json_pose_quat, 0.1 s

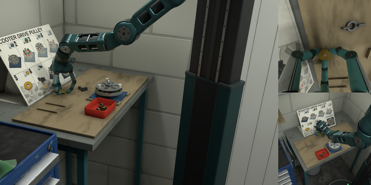R 322 -498 28, 0 0 -100, 10 99 0, 32, tips 0 -23 151, 22 12 152, -21 12 151. Base. Camera 1057 730 594, -66 -66 -37, -72 69 6
{"arm": {"position": [0.322, -0.498, 0.028], "rotation": [0.000, -0.051, -0.999, 0.001], "gripper": 0.032, "thumb": [0.000, -0.023, 0.151], "index": [0.022, 0.012, 0.152], "middle": [-0.021, 0.012, 0.151]}, "base": [0.000, 0.000, 0.000]}

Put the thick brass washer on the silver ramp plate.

{"arm": {"gripper": 0.017, "thumb": [0.000, -0.018, 0.149], "index": [0.013, 0.007, 0.149], "middle": [-0.012, 0.007, 0.148]}}
